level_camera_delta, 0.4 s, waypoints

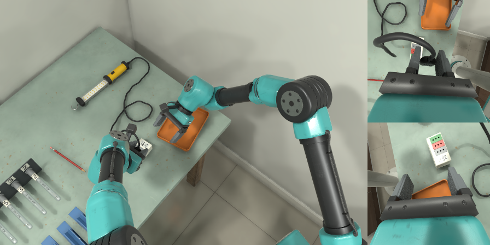R -33 1133 543, -56 64 -53, -69 0 73, 78. L -121 1057 438, 38 71 59, 82 5 -58, 34. Camera 1240, 2 89 46, 100 -3 0

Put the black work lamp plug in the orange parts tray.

R658455509500553500500 L596540628468485512466
